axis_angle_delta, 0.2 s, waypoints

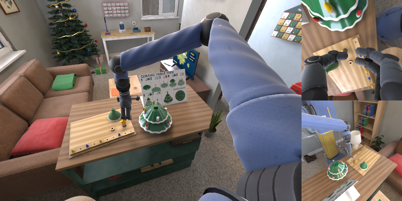R 722 -120 170, -1 -1 -100, -92 40 0, 19, tips 0 -21 159, 15 19 160, -15 20 160. Camera 136 -38 786, 70 -29 -65, -38 -92 0

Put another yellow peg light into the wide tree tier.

position: -0.6 5.2 -1.4; rotation: 0.09 -0.02 1.00 6.0; gripper: 1.8; thumb: 0.0 0.0 0.0; index: 0.0 0.0 0.0; middle: 0.0 0.0 0.0
